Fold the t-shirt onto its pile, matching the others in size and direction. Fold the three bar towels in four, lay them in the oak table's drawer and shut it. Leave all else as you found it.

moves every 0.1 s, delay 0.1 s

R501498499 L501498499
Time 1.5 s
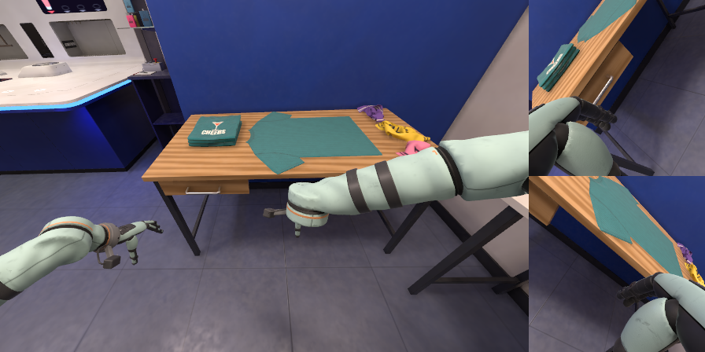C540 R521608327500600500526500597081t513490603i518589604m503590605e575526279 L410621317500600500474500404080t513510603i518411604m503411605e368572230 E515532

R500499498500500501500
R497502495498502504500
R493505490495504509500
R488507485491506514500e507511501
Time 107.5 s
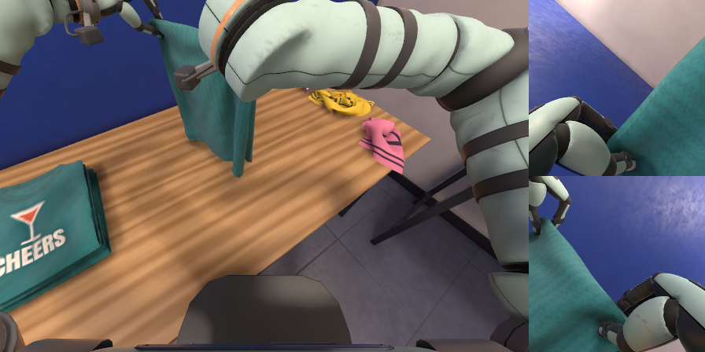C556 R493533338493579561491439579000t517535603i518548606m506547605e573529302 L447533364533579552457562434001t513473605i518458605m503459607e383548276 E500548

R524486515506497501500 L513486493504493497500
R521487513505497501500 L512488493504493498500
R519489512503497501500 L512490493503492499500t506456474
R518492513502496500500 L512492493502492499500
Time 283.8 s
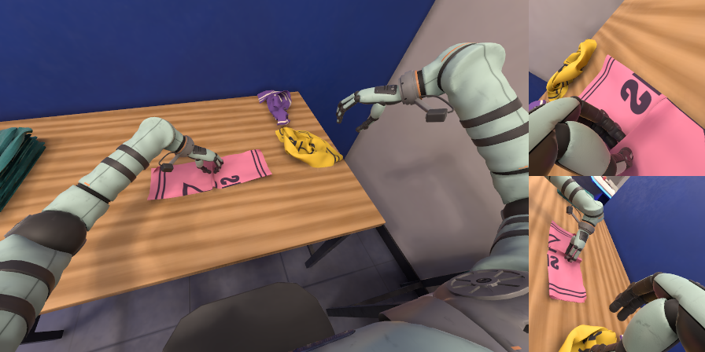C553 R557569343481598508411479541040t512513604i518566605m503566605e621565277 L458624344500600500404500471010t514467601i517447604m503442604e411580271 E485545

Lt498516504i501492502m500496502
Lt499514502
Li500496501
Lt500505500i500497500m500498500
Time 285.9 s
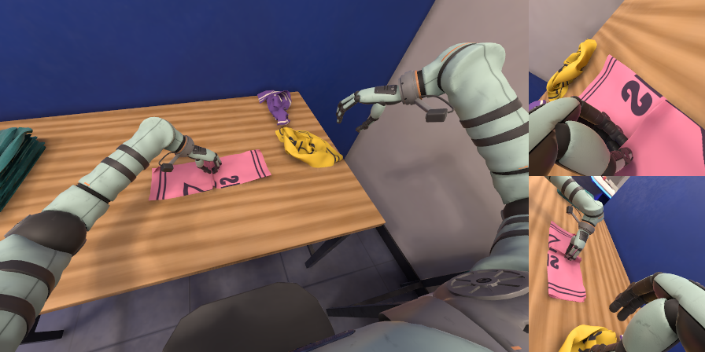C553 R557569343481598508411479541040t512513604i518566605m503566605e621565277 L458624344500600500404500471000t514465602i518452604m503452603e411580271 E485545

Lt502482492i499515494m501506498
hold
Lt502481491
Lm500506498
Li500516494
L499498499i500516493
L500490499t503480490m500506497
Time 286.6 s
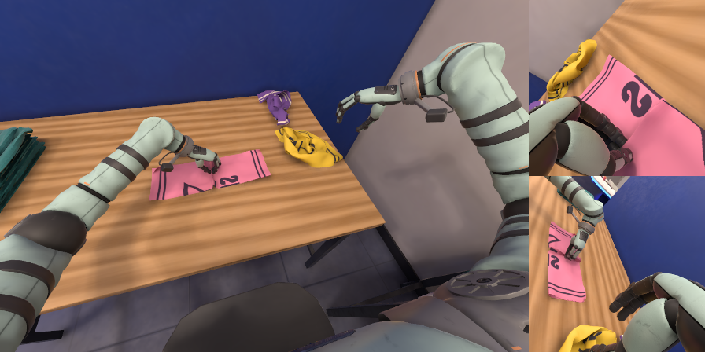C553 R557569343481598508411479541040t512513604i518566605m503566605e621565277 L458624344500600500404500471000t513465602i515452605m504453604e411580271 E485545

L500481499t504479490i503516493m500506497
L499474499
L499469498
L499468498
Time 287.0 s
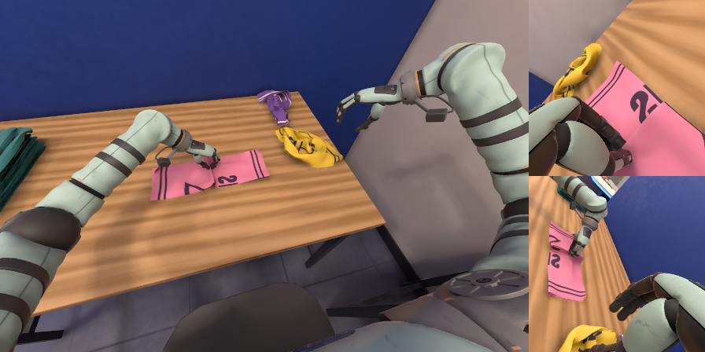C553 R557569343481598508411479541040t512513604i518566605m503566605e621565277 L458615344500600500404500471000t512465602i514452605m503453604e408575272 E485545

L500469499
L500472499
L499477499m500507497
L499487498
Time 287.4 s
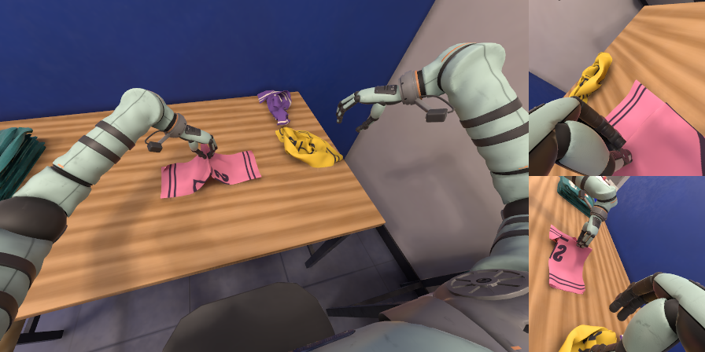C553 R557569343481598508411479541040t512513604i518566605m503566605e621565277 L458603344500600500404500471000t512465603i514452605m503453604e406570274 E485545

hold
Li503517493
L499498499
hold
Lt504478490
L500497498
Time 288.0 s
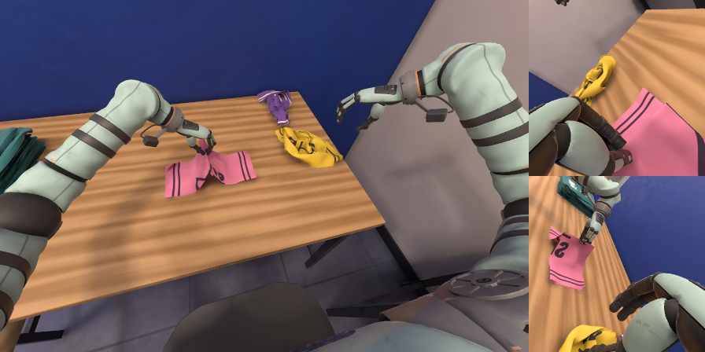C553 R557569343481598508411479541040t512513604i518566605m503566605e621565277 L458601344500600500404500471000t512465603i514452605m503454604e406569274 E485545

L500490498
L499482499t504478489i503518492m501507497
L499476499
L499472498
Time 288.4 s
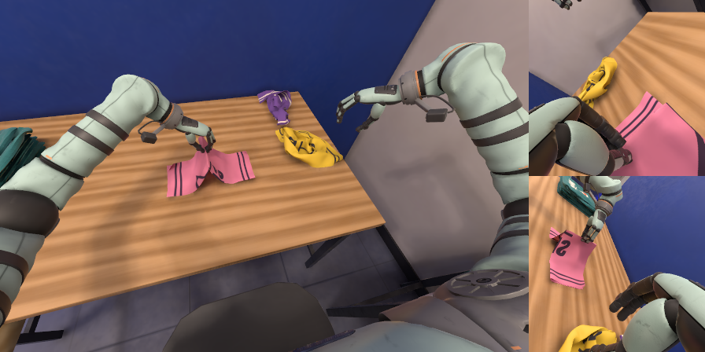C553 R557569343481598508411479541040t512513604i518566605m503566605e621565277 L458596344500600500404500471000t512465603i515452605m503454604e406566275 E485545

L498469498
L498468499
L498468498500499499500
L498468497500497498500
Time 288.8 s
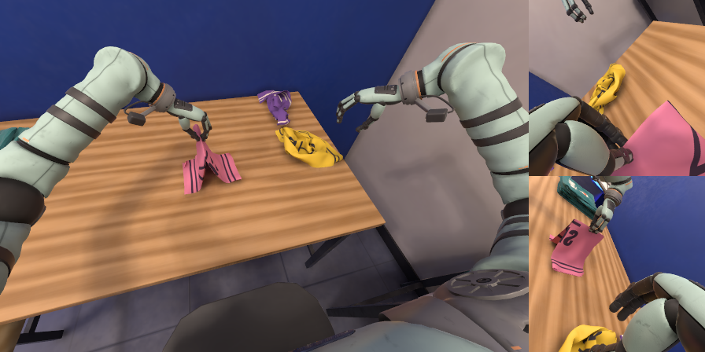C553 R557569343481598508411479541040t512513604i518566605m503566605e621565277 L458583344500600500404500471000t513465603i516452605m503454604e405558276 E485545

L497469496501494497500
L496470495502491497500
L496473494502490497500
L496476493501491496500
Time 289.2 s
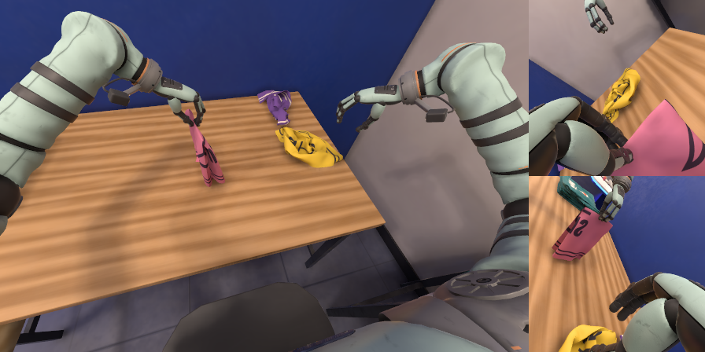C553 R557569343481598508411479541040t512513604i518566605m503566605e621565277 L457570342504600502408505461000t513465603i516452605m503454604e400553274 E485545

L497480494501492497500
L497484495501493497500
L498490496
hold
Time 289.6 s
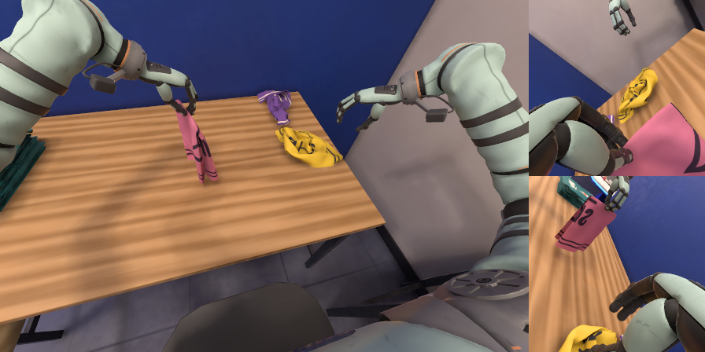C553 R557569343481598508411479541040t512513604i518566605m503566605e621565277 L456562341508600504414509450000t513465603i516452605m503454604e397550272 E485545

hold
hold
hold
hold
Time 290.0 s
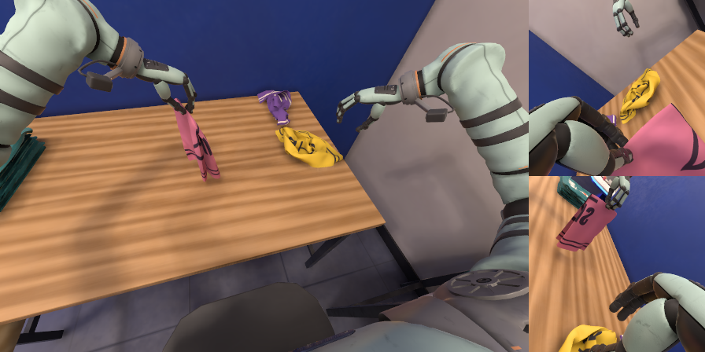C553 R557569343481598508411479541040t512513604i518566605m503566605e621565277 L456562340508600504414509450000t513465603i516452605m503454604e397550272 E485545

hold
hold
hold
hold
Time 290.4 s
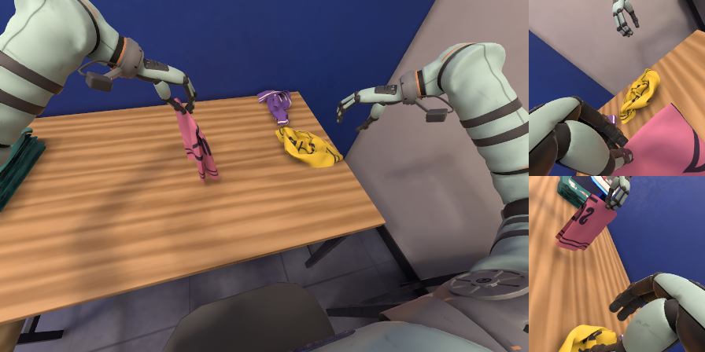C553 R557569343481598508411479541040t512513604i518566605m503566605e621565277 L456562340508600504414509451000t513465603i516452605m503454604e397550272 E485545

hold
hold
hold
hold
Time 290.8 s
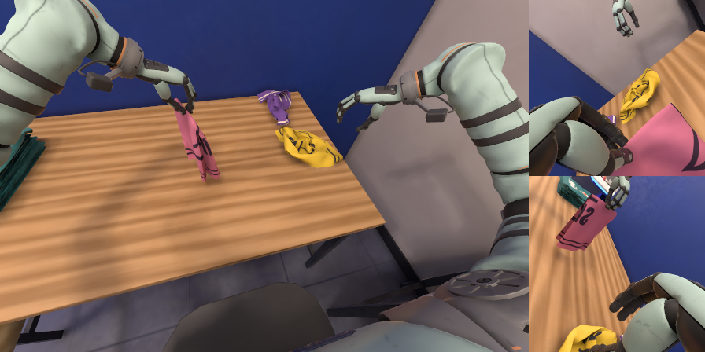C553 R557569343481598508411479541040t512513604i518566605m503566605e621565277 L456562340508600504414509451000t513465603i516452605m503454604e397550272 E485545

hold
hold
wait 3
B500502506
B501506516
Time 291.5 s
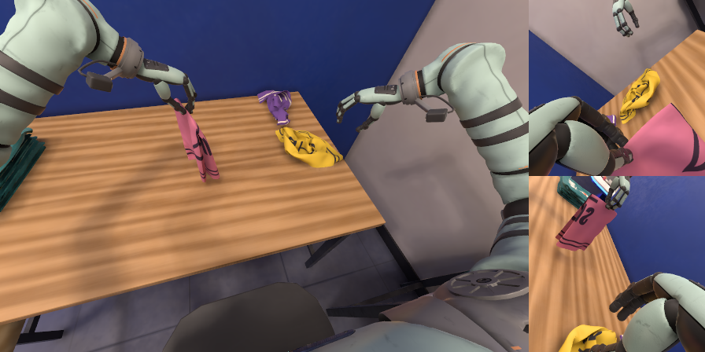C553 R557569343481598508411479541040t512513604i518566605m503566605e620565278 L456562340508600504414509451000t513465603i516452605m503454604e396550271 E485545

B501511526
R496498499 B501516536
B501520547
B501523555
